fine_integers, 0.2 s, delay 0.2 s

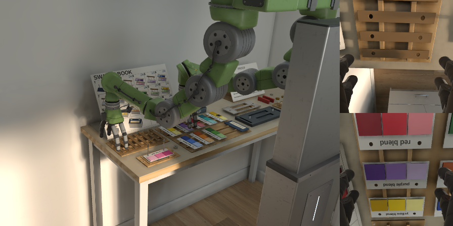R 574 -55 45, 0 0 -100, -100 -3 0, 125, tips 18 -71 147, 18 70 147, -18 70 147, -18 -71 147. L 561 326 44, 0 0 -100, -100 -3 0, 126, tips 18 72 146, 18 -72 147, -18 -71 146, -18 72 147. Base. Camera -585 902 711, 73 -56 -39, -59 -81 4
57352,-5472,4488,22512,-21897,-58,12513,1843,-7091,14679,1842,7022,14668,-1842,7033,14656,-1842,-7052,14660,56053,32615,4379,22540,-21882,13,12610,1842,7171,14642,1842,-7172,14673,-1842,-7130,14642,-1842,7171,14673,0,0,0

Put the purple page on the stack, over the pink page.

57307,-5467,4483,22494,-21924,-35,12453,1843,-7083,14683,1842,6948,14705,-1842,6953,14702,-1842,-7044,14667,56142,32576,3567,22504,-21910,-15,12610,1842,7163,14646,1842,-7165,14626,-1842,-7166,14629,-1842,7166,14626,8,3,0
